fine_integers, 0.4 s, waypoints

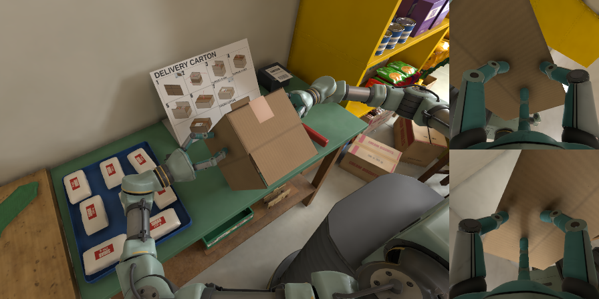R 539 38 206, -8 100 0, -83 -7 -56, 60, tips 0 -38 146, 34 19 146, -32 18 146. L 521 254 204, 9 -100 0, 83 7 55, 59, tips 0 38 147, 33 -18 147, -33 -18 147. Base. Camera 127 438 733, 55 -30 -78, -49 -87 -2
53939,3803,20575,-14734,7074,8227,6007,0,-3797,14642,3388,1914,14649,-3237,1838,14631,52051,25376,20374,13880,8312,-7080,5937,0,3831,14684,3253,-1846,14672,-3262,-1818,14653,0,0,0

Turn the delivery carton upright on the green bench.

53680,5787,16575,-12959,11060,12173,5976,0,-3844,14665,3213,1860,14658,-3307,1918,14711,52020,26542,16374,11774,12083,-11021,6115,0,3835,14685,3274,-1946,14634,-3493,-1842,14743,59,7,1
